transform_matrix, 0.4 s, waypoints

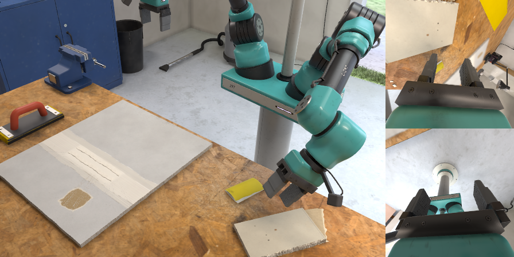R 554 -199 276, 0 0 -100, 0 -100 0, 94. L 781 505 109, 55 -34 -77, 65 -41 64, 50. Camera 1360 819 736, -57 -59 -58, -72 70 0
right matrix: 1.000 0.000 0.000 0.554 0.000 -1.000 0.000 -0.199 0.000 0.000 -1.000 0.276; gripper: 0.094
left matrix: 0.529 0.648 0.548 0.781 0.848 -0.408 -0.337 0.505 0.005 0.643 -0.766 0.109; gripper: 0.050

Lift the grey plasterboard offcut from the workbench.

left matrix: 0.531 0.645 0.550 0.789 0.847 -0.411 -0.336 0.510 0.009 0.644 -0.765 0.093
